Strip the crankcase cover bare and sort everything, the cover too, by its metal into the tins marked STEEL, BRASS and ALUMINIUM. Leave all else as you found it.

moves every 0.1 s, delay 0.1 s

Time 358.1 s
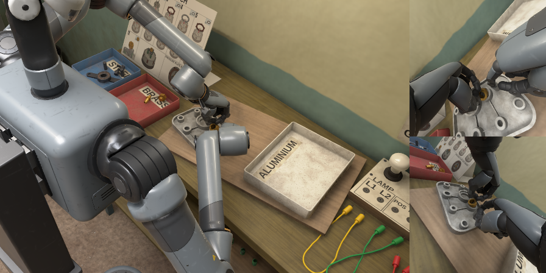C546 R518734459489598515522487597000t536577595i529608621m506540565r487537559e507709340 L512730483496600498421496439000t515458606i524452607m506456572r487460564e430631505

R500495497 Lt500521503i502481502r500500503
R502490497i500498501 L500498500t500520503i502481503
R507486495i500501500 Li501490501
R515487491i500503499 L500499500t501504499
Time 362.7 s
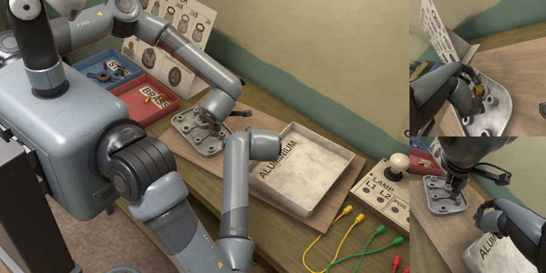C546 R535727447489598515522488597000t536577595i530610620m506540565r487537559e513700332 L510735482500600503521503402012t517473607i526435610m506455563r486458556e448644492

L500488499t501493497i499510494
L500489499t502492497i499511494
Lt502491497i499512494
L499497500t503490497i499513494
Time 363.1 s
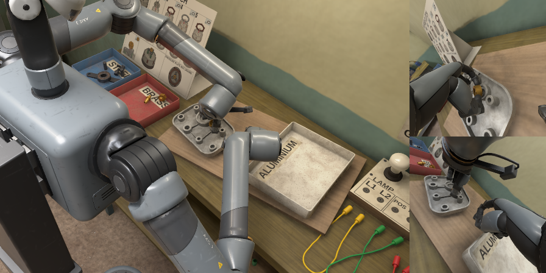C546 R535727447489598515522488597000t536577595i530610620m506540565r487537559e513700332 L510731482500600503520503402012t516473607i526435610m506455563r486458556e448642492

Li499513493
hold
hold
L500494500
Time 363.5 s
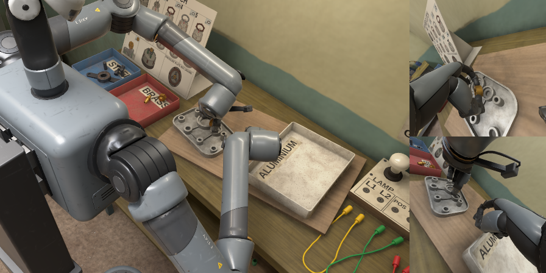C546 R535727447489598515522488597000t536577595i530610620m506540565r487537559e513700332 L510730482500600503521503402012t517473608i526436610m506455563r486458556e448642492

L500487500
L499481500
R499500500 L495480502t502491496i499511494r500499500
R497499505499502500500 L484481509501498499500t501494498i499508496
